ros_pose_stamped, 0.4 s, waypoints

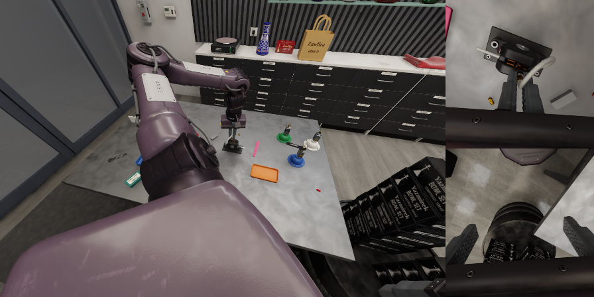R 295 -86 317, 0 0 -100, 0 100 0, 110. L 330 560 77, 0 0 -100, -94 35 0, 7. Base. Head 68 49. Camera 83 77 604, 25 61 -75, 93 -38 0
right_pose: {position: {x: 0.2950, y: -0.0858, z: 0.3165}, orientation: {x: 0.000, y: -1.000, z: 0.001, w: 0.001}}
right_gripper: {position: 0.1100}
left_pose: {position: {x: 0.3297, y: 0.5595, z: 0.0769}, orientation: {x: 0.572, y: -0.820, z: 0.000, w: 0.001}}
left_gripper: {position: 0.0066}
base: {forward: 0.0000, left: 0.0000, turn_left: 0.000}
head: {pan: 1.185, tilt: 0.850}

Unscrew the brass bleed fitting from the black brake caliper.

right_pose: {position: {x: 0.2947, y: -0.0869, z: 0.3165}, orientation: {x: 0.000, y: -1.000, z: 0.000, w: 0.000}}
left_pose: {position: {x: 0.3300, y: 0.5602, z: 0.0795}, orientation: {x: 0.570, y: -0.821, z: 0.000, w: 0.002}}
left_gripper: {position: 0.0166}
base: {forward: 0.0001, left: -0.0001, turn_left: 0.000}
